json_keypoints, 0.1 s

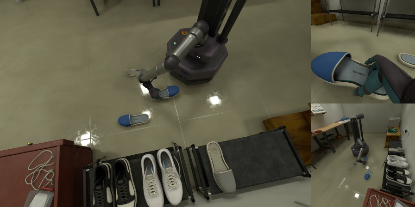R 485 -40 48, -44 34 -83, 61 79 0, 57, tips 14 -2 125, 14 96 126, 6 43 65, -9 41 57, -21 41 52. Base. Camera 946 308 1308, -27 -25 -93, -61 79 -3
{"arm": {"points": [538.1, -80.4, 147.3, 461.6, -70.5, 47.7, 508.2, -9.6, 47.5], "thumb": [14.3, -2.1, 124.8], "index": [14.0, 96.0, 126.0], "middle": [6.3, 43.4, 64.7], "ring": [-9.5, 41.1, 56.9], "little": [-21.4, 41.1, 52.2]}, "base": [0.0, 0.0, 0.000]}

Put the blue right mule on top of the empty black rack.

{"arm": {"points": [536.6, -78.7, 203.2, 463.5, -63.1, 104.2, 501.9, -12.9, 104.0], "thumb": [16.0, 14.0, 125.9], "index": [15.9, 79.5, 128.0], "middle": [6.3, 44.4, 63.1], "ring": [-10.5, 41.9, 56.2], "little": [-21.4, 42.0, 50.4]}, "base": [0.0, -0.2, 0.000]}
